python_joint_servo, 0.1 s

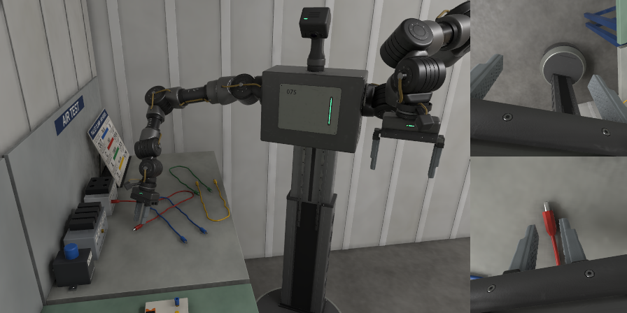R joints 28 82 -68 102 -29 -23 108, 401 -575 936, 38 -8 -92, -21 -98 0, 28. L joints 138 25 -134 87 -74 44 140, 555 304 1372, 0 0 -100, 0 -100 0, 110. Torso joints 926. Base. Camera 1400 245 1710, -85 -36 -38, -38 92 0
right.servo_j([0.493, 1.425, -1.193, 1.773, -0.509, -0.403, 1.885])
right.gripper.move(0.028)
left.servo_j([2.415, 0.437, -2.344, 1.510, -1.296, 0.763, 2.450])
left.gripper.move(0.110)
torso.move(0.926)
base.move(0.000, 0.000, 0.000)

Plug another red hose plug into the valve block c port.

right.servo_j([0.484, 1.386, -1.196, 1.721, -0.487, -0.401, 1.859])
left.servo_j([2.417, 0.440, -2.344, 1.514, -1.296, 0.762, 2.450])
